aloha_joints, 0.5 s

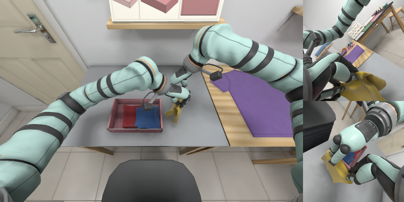R joints 81 59 -52 113 127 -98 10, 448 -114 942, 0 -26 -96, 0 96 -26, 0, tips 14 29 105, 19 41 105, 4 39 105. L joints 71 27 -47 115 93 -76 22, 379 -114 943, 0 -26 -96, 0 96 -26, 0, tips 7 -33 104, 18 -38 104, 3 -44 107. Torso joints 178. Base. Head 0 45. Camera 181 -1 1281, 54 0 -84, 0 -100 0
[1.244, 0.463, -0.825, 2.016, 1.618, -1.327, 0.387, 0.00, 0.007, -0.033, 0.104, 0.018, -0.038, 0.104, 0.003, -0.044, 0.107, 1.414, 1.023, -0.910, 1.972, 2.222, -1.703, 0.182, 0.00, 0.014, 0.029, 0.105, 0.019, 0.041, 0.105, 0.004, 0.039, 0.105, 0.178, 0.000, 0.000, 0.000, 0.001, 0.787]

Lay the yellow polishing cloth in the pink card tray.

[1.136, 0.463, -0.825, 2.034, 1.543, -1.259, 0.295, 0.00, 0.019, -0.076, 0.075, 0.014, -0.012, 0.086, 0.005, -0.026, 0.096, 1.404, 0.987, -0.958, 1.971, 2.154, -1.709, 0.208, 0.00, 0.020, 0.073, 0.077, 0.012, 0.011, 0.085, 0.004, 0.026, 0.096, 0.178, 0.000, 0.000, 0.000, 0.002, 0.787]
